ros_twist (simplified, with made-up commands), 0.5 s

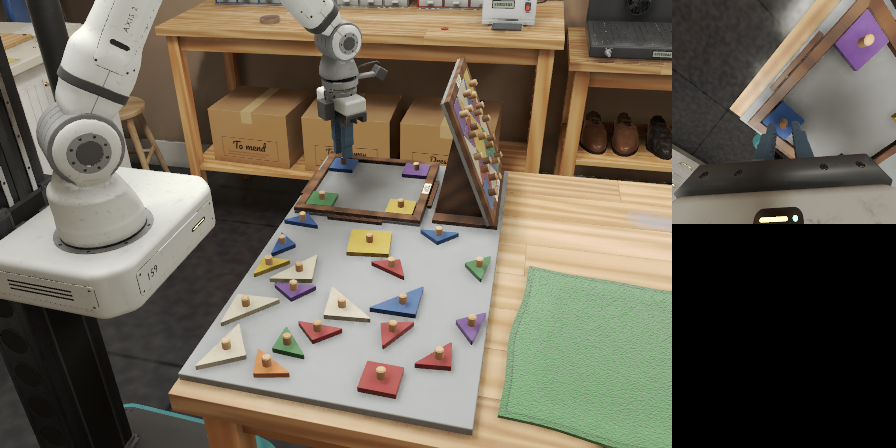R 371 370 958, 0 0 -100, 76 -65 0, 22. Base. Camera 752 -755 1504, -29 80 -52, 95 31 -5

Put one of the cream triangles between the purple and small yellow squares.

twist: {linear: {x: 0.052, y: -0.162, z: 0.022}, angular: {x: 0.04, y: -0.04, z: 0.00}}
gripper: {position: 0.022}
cmd_vel: {linear: {x: 0.000, y: 0.000}, angular: {z: 0.000}}
